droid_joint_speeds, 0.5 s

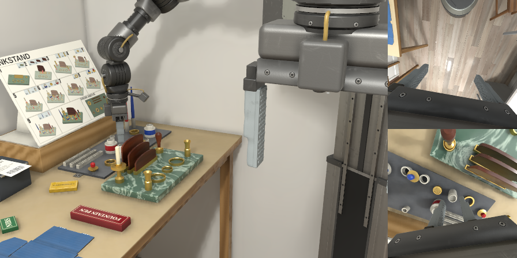R joints 41 78 -84 82 -47 -4 112, 314 -634 883, 0 0 -100, 35 94 0, 34. L joints 121 40 -127 85 -76 25 161, 569 395 1233, 0 -1 -100, -50 87 -1, 110. Torso joints 922. Base. Camera 858 633 1398, -52 -79 -34, -83 55 -1

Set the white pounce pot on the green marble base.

[0.01, -0.13, -0.19, -0.18, 0.18, 0.06, -0.01, 0.69, 0.01, 0.00, 0.00, 0.01, 0.00, 0.00, 0.00, 0.00, -0.002, 0.000, 0.000, 0.000]
